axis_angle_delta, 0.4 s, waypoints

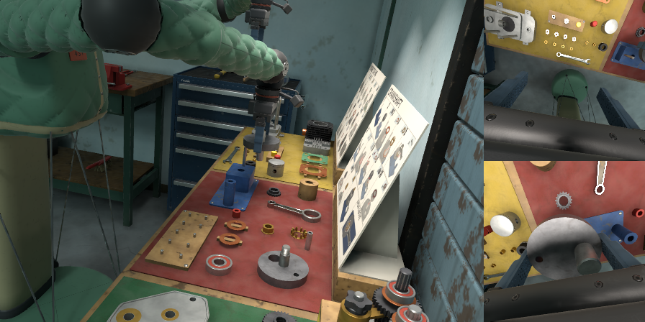R 725 -70 141, 0 0 -100, -2 -100 0, 100. L 634 226 364, 0 0 -100, 0 -100 0, 110. Base. Camera 847 -1135 475, -15 93 -35, 97 20 11

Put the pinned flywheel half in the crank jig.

right position: -4.8 -0.1 -1.2; rotation: 0.23 0.97 0.00 0.3; gripper: 8.1
left position: 0.0 0.0 0.0
base: 0.0 0.0 0.0
